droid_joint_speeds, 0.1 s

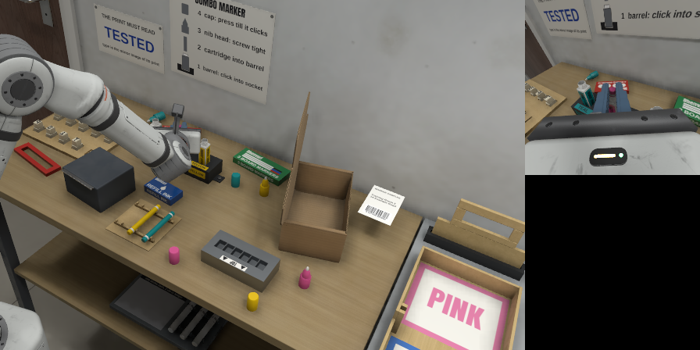R joints 36 25 117 111 56 37, 640 -204 116, 92 29 -26, 30 -95 -1, 11. Torso joints 303. Base. Camera -329 -614 819, 77 15 -63, 26 -96 9

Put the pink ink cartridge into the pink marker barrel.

[0.04, -0.04, 0.01, 0.06, 0.14, -0.03, 1.00, -0.001, 0.000, 0.000, 0.00]
